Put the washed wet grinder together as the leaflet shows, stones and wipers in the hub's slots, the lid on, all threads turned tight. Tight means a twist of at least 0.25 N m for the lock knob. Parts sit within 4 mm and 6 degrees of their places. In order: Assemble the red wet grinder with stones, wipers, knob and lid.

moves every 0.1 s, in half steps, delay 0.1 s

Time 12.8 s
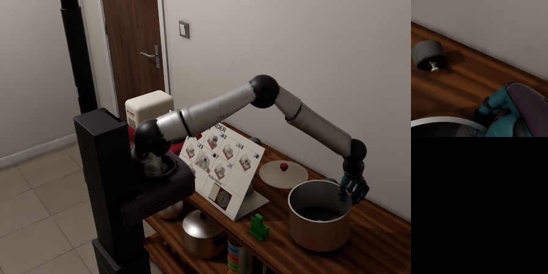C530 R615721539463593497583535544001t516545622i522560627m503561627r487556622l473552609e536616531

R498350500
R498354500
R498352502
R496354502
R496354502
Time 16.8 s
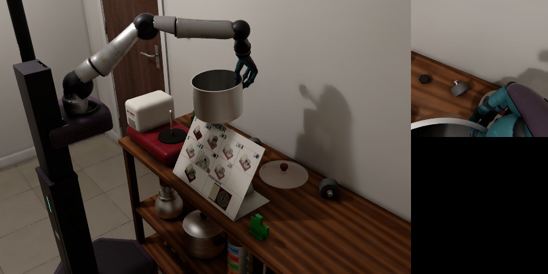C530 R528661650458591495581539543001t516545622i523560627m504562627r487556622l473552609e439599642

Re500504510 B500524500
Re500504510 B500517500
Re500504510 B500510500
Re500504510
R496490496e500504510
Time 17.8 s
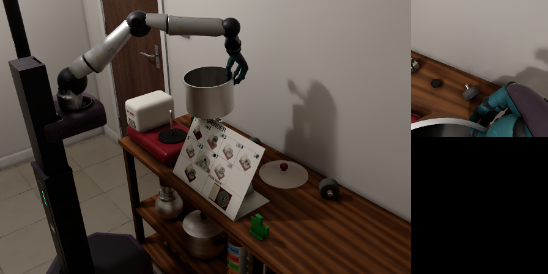C530 R522661658458591495581539543001t516545622i523560627m504562627r487556622l473552609e434599648

Re500504510
Re500504510
Re500504510
Re500504510
Re500504510
Re500504510
R498488500
hold
R486488508494502510500
R456486525494508512500
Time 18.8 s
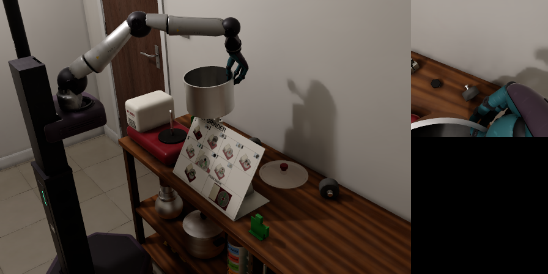C530 R522661658458591495581539543001t516545622i523560627m504562627r487556622l473552609e434599649

R429484541492516512500
R413484553492520512500
R409492557492522512500r501492497
R413502555492522512500
R415508551492520512500
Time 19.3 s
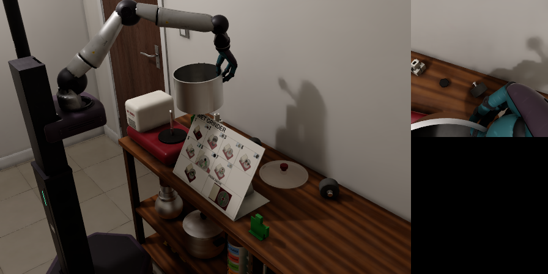C530 R508661667456590498585542533001t516545622i523560627m504562627r487557622l473552609e419585656

R417514549492520512500
R419516549494518514500
R423520549494518514500
R425524547494518514500
R429532545494516514500
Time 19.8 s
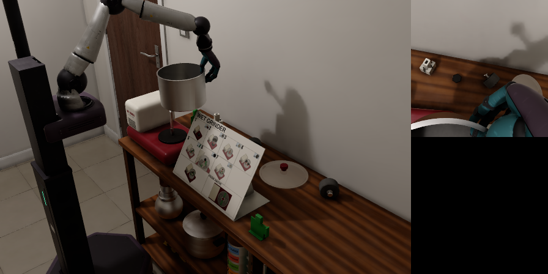C530 R492666678455589503588544519001t516545622i523560627m504562627r487557622l473552609e407578662

R435540539496516514500
R448548529496512512500
R462544519496508512500
R480526510
hold
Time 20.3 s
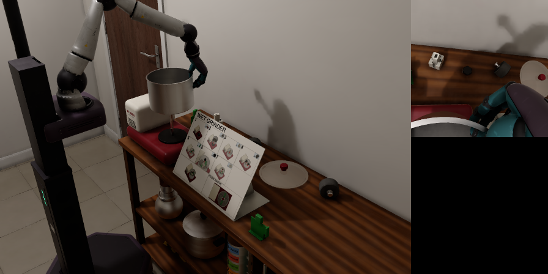C530 R480677685454589506589545510001t516545622i523560627m504562627r487556622l473552609e402577666

hold
R498490498
hold
R498492498
R498498496500502512500
R498506496502502514500
R498518494
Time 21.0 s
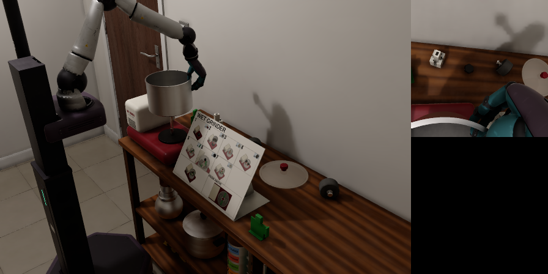C530 R480678686454589506588546509001t516545622i523560627m504562627r487556622l473552609e403577666

R498528496
R498542496e526518510
R498556498e532524513
R498568498e538530513
R500576498e542536515
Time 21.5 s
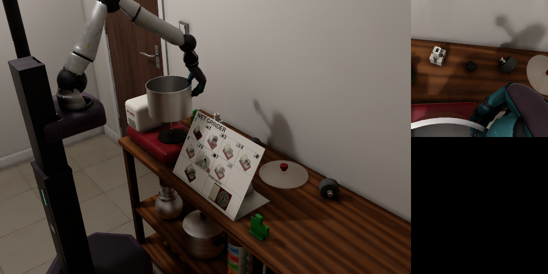C530 R479688685453588507588546510001t516545622i523560627m504562627r487557622l473552609e408581668

R500580498e544540513
R500580498e546542513
R498574496e544540511
R498566498e542538509
R498554496e536534507
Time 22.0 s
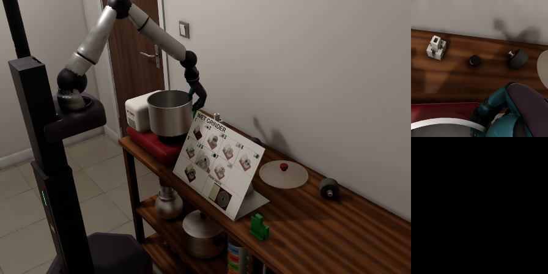C530 R479706685453588507588546510001t516545622i523560627m504562627r487557622l473552609e416588670

R500538498e528528506
R500520498e518520504
R500504498e510512504
Re506508504
Re504506504
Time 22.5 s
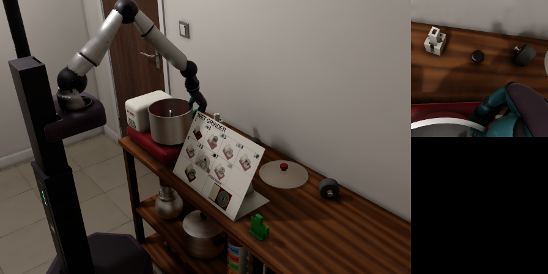C530 R479714685453588507588546510001t516545622i523560627m504562627r487557622l473552609e419591670

Re504506502
Re504506502
Re504506502
Re504504502
Re504504504
R498498498504500502500t502519491i497483494m500490496r501496498e504506504
Rt500503499i499497500m500498500r500499500e504506504
R498498498t500498500i501502500m500502500r500502500l500502500
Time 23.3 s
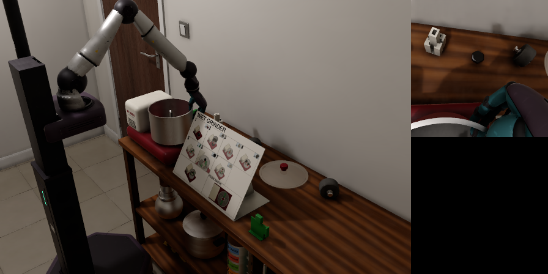C530 R479714685455589508589544510002t516545622i522561627m504562627r487557622l473552609e419591670

Rt500496500i501503499m500504500r500504500l500504500
Rt500491501i500508499m500507499r499511500l500510500
Rt500478501i500516498m500514498r501515499l500520500
Rt500481502i499511499m500508499r501512499
Rt499488501i499504499m500503499l500512500
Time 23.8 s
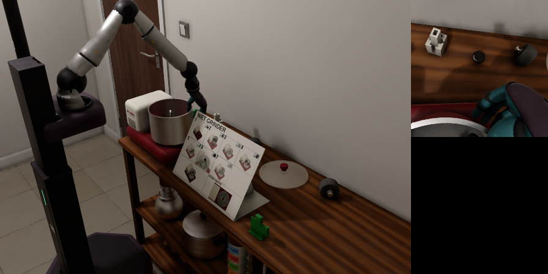C530 R479714685453588508588547510035t516525624i523576626m504575626r487572622l473571609e420592670

Ri499498500m500498500
Rt500498500i499498500
R498484498t500499500
R498448500
R498418500504502494500
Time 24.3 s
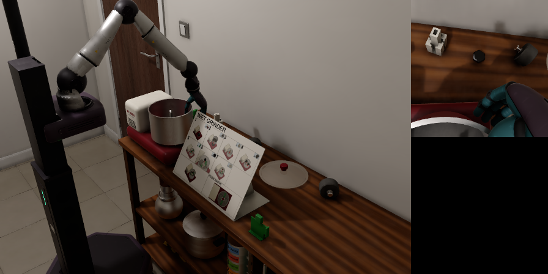C530 R479712685452588508588547510038t515521624i521574626m504573625r487574622l473576610e418591670

R498410504508510486500
R498418506512516476500i500499500
R498428510516522470500
R500434512517526464500
R498442514517528460500
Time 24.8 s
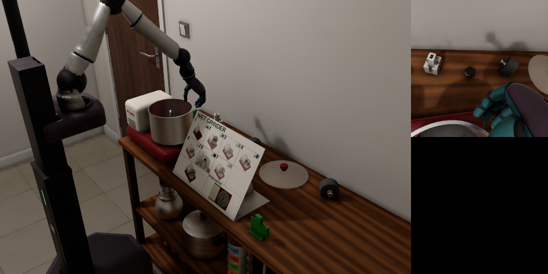C530 R480695688469593520595531503037t515521624i521573626m504573625r487574622l473576610e406579665

R498448516517530454500
R498454518517534450500
R498460518519536448500
R498464520517538446500
R498464518517538444500
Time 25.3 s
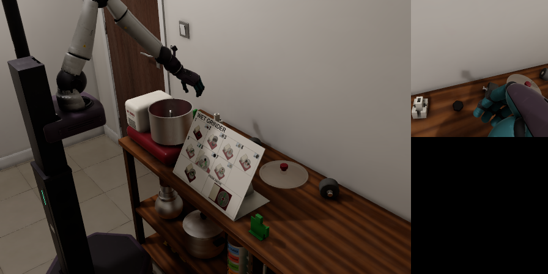C530 R482686692510593535598497481037t515521624i521573626m504573625r487574622l473576610e397572658

R498464522515538442500
R498466524515538440500e517516532
R498468526511538440500
R498472522509534446500
R498480516505522464500
